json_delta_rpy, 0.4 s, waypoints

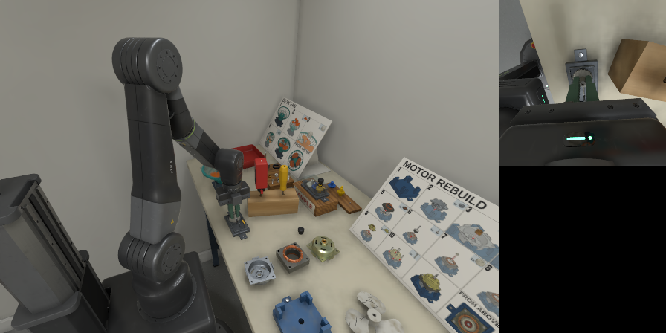R 325 177 36, 0 0 -100, 100 3 0, 11. Base. Camera 146 -472 649, 30 80 -52, 93 -37 -2

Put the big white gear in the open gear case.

{"arm": {"position": {"x": -0.2, "y": 0.1, "z": -0.5}, "rotation": {"roll": -0.1, "pitch": 0.0, "yaw": 0.0}, "grip": 0.27}, "base": {"forward": 0.1, "left": 0.0, "turn_left": 0.0}}
